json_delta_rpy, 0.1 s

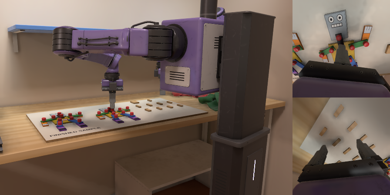R 419 -160 86, -1 0 -100, -70 71 1, 94. L 453 142 47, 0 0 -100, -50 -86 0, 0. Base. Camera -518 834 321, 72 -67 -19, -68 -73 1

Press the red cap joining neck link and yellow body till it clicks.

{"left": {"position": {"x": 0.0, "y": 0.9, "z": -3.4}}}
